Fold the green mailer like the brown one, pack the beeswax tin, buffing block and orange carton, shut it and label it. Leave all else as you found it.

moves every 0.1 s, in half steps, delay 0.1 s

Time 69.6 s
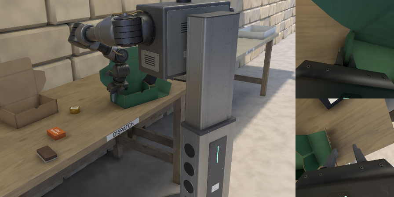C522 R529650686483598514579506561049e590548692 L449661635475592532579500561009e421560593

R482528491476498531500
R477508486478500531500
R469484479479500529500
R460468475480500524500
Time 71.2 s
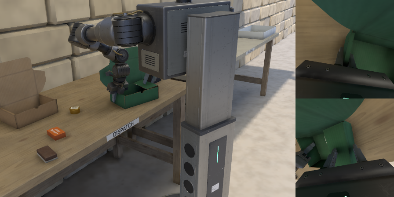C522 R497646662465593502576528559050e571553691 L449661635475592532579500561009e421560593

R481522528543504481500
R481534528538502488500
R487546527529502494500
R498548529516502499500
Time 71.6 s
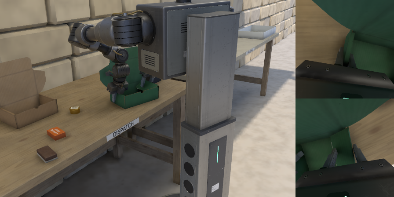C522 R494651666475593527579503562050e549552685 L449661635475592532579500562009e421560593

R506540531
R511530526
R507518515500500500460
R504508507500500500460
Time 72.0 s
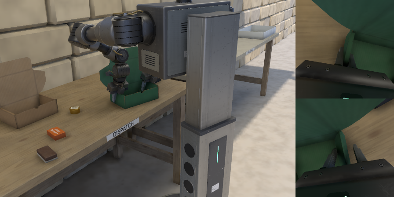C522 R494657670475591532579501561050e549558684 L449661635475592532579500562009e421560593

R501502506500500498460
R504496509502500498463
R506494509
hold
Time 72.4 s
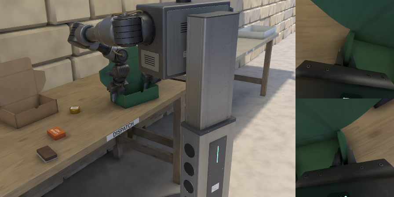C522 R494658670475591532579501561013e549558684 L449661635476591533579499562009e421560593

hold
hold
hold
R503508506503500495511
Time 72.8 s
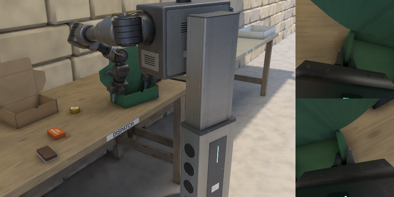C522 R495658671476591533579499561009e548558684 L450661635476591533579499561009e420560593

R506518509506500491500
R508528509510500488500
R508534509511502486500e457516476
R503532506
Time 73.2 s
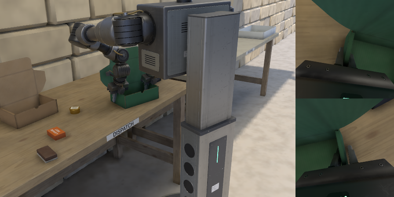C522 R496660671481591537579492561020e545560682 L450661635475591532579500562009e421560593

R501538504
R501538504
R501540506
R499538506508502500500
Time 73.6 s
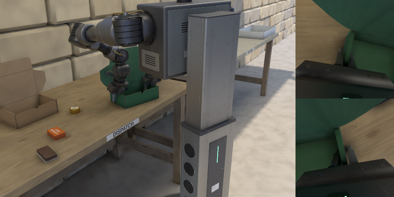C522 R496662671484592535578490562020e542560680 L450661635475591532579500562009e421560593

R497534507509502502512
R493516505509502506500
R488500502508502509500
R484496499501502516500
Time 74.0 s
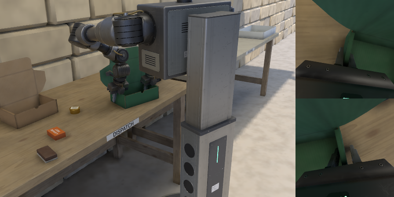C522 R496662671484593534578490562032e543560681 L450661635475591532579500562009e421560593

R481494496496502521500
R489498496495502517500
hold
R496500501
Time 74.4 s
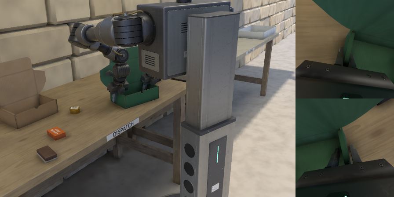C522 R494661670475592531579500561032e547560683 L450661635475591532579500562009e421560593

hold
hold
hold
R503498506 L495520497500500502517
R505494507 L498518498
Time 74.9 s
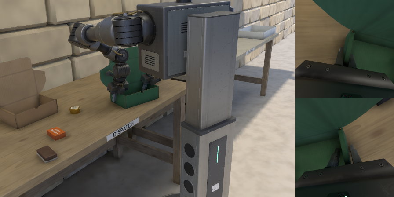C522 R494661670475591532579500561032e548560683 L450661635475591532579500562009e421560593

R504486507 L498506498
R500474502 L498494500
R502450498 L498478502502502502500
R507428493 L500466500
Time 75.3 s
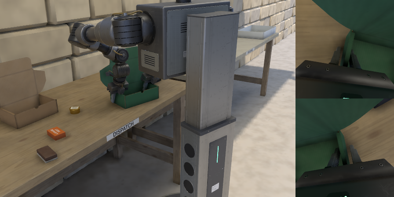C522 R495658671475591532579500561032e549558684 L449661635475592531579500562026e421560593

R517414493496504501500e510428510 L505440495
R528416497486510501500 L506420489500498500500
R542438516470524504500 L498410478499490496500
R558466536454538505500 L483418467496478493500
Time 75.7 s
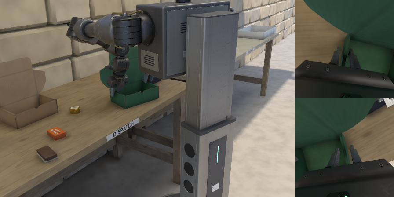C522 R498642670475592529581503559032e552545686 L450650634476591532579500561026e420552593

R568490556438548506500 L453446456493456483500
R570502568428554508500 L424476448489436476500e436472435
R567508572427558510500 L400500438486420468500e421490409
R557502570427560510523 L389510434485414466500
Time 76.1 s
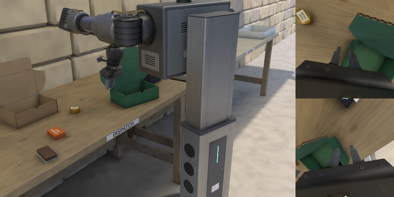C522 R511638680476597499594524526032e581544692 L442638626478595522559495581026e411542585

R531492563425560511500 L383512435486418468500
R497478556425558511500 L383510443488430472540
R458464547427558510500 L383510456492448479540
R431454542427558510500 L387516465493464485540
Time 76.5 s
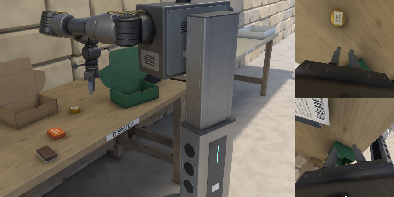C522 R517636693461585464591530471055e596551692 L419639614493600504506496600026e396543565

R418450539429554510500 L408534475496478491540
R421454536436550508500 L432552485499488496537e493526485
R440464528452538505500 L464556491
R463476519468526504500 L487546496
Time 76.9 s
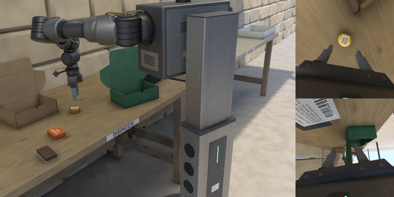C522 R502627701439559447570510429055e587560691 L400646608500600500487500599080e392547555

R482488510484512503500 L500528498
L500510500500500500500
R498498500500500502500
hold
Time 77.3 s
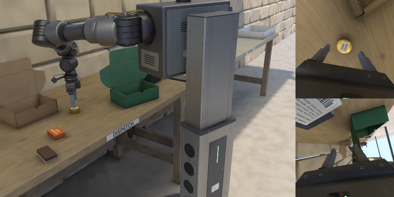C522 R497624704432550447561499421055e583563691 L398652608500600500487500599090e393551556

hold
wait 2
R502500498 L502498500
R501500496
L502498498
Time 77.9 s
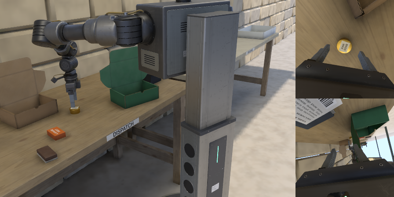C522 R497624704432550447561500421055e584563691 L398652608500600500487500599090e393551556

hold
hold
hold
L500514500
L500530500
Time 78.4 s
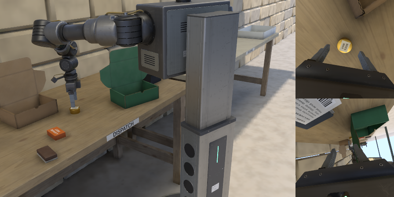C522 R497624703432550447561500421055e584563691 L398652608500600500487500599090e393551555

L500546498
L500552498
L500544500
L500532498
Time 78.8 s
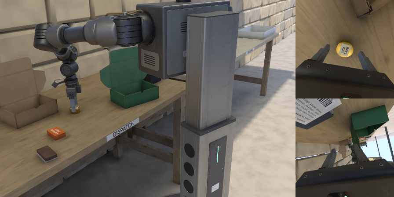C522 R497624703432550447561500421055e584563691 L398660607500600500487500599090e394556557

L500516500
hold
hold
L500498500500500500462
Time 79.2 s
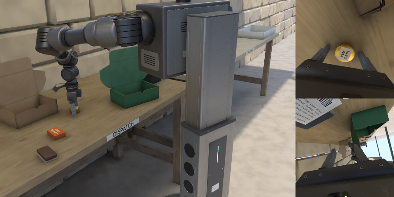C522 R497624703432550447561500421055e584563691 L398664607500600500487500599090e394559558

hold
hold
hold
hold
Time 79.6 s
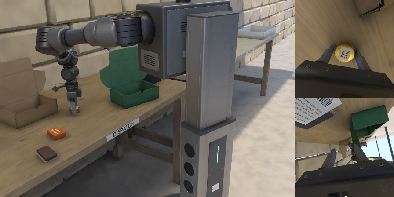C522 R497624703432550447561500421055e584563690 L398664607500600500487500599059e394559558

hold
L500496498
L500474498500500500496
L500448500
L500432502
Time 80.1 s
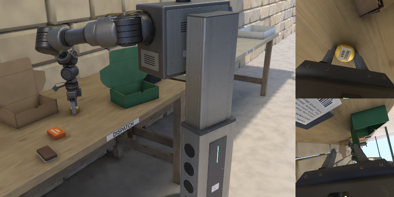C522 R497624703432550447561500421055e584563690 L398662607500600500487500599055e394558557

L502434500
L502458498
hold
hold
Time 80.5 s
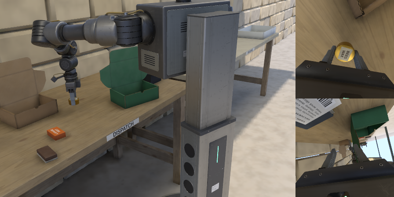C522 R497624703432550447561500421055e584563691 L398650607500600500487500599055e392551554

hold
hold
L516492501500492500507e501490506
L537482503500482500500
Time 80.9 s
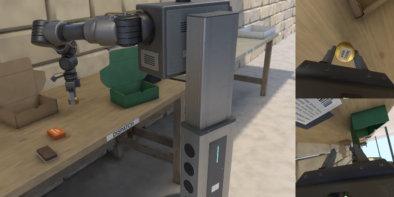C522 R497624703432550447561500421055e584563691 L398650607500600500486500599055e392550555

L566470503500468500500
L590462503500454500500
L607456505500448500500
L614454512500448500500e520474551
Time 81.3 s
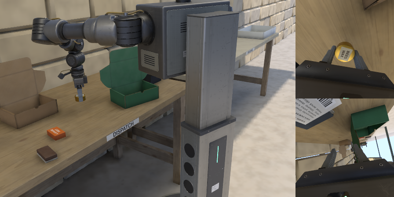C522 R497624703432550447561500421055e584563691 L410645608500600501467499594055e393548556

Re500500502 L613464527498460500500e535466575
Re500500502 L608476542498472498500e548476586
L606488561500484498500e557492593
L602494572
